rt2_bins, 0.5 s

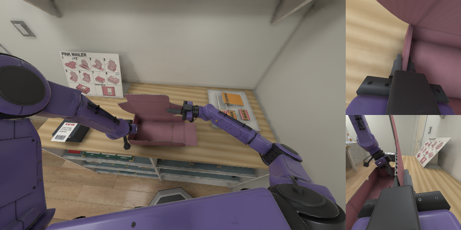R 535 -48 969, 23 97 2, 94 -22 25, 6. L 521 166 847, 53 -10 -84, -18 -98 0, 14. Base. Head -8 52. Camera 123 -11 1449, 61 -8 -79, -14 -99 0

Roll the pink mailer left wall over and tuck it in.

0 128 128 128 128 128 128 255 129 128 123 126 111 129 190 128 128 128 128 128
